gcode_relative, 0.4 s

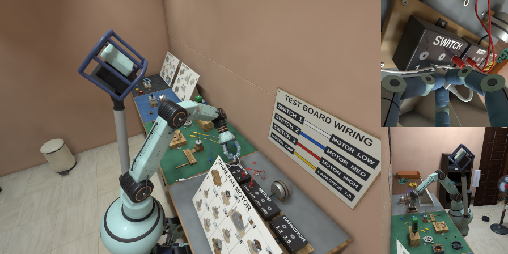R 484 40 108, 7 -73 -68, 9 -68 73, 6, tips 0 -8 141, 11 4 143, -12 3 143. Base. Camera 101 -639 899, 18 78 -59, 95 -29 -9

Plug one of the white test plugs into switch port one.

G91 G1 X1.8 Y1.2 Z-16.9 A1.1 B0.8 C0.0 S0.0
M100 (index) 0.1 1.6 0.5
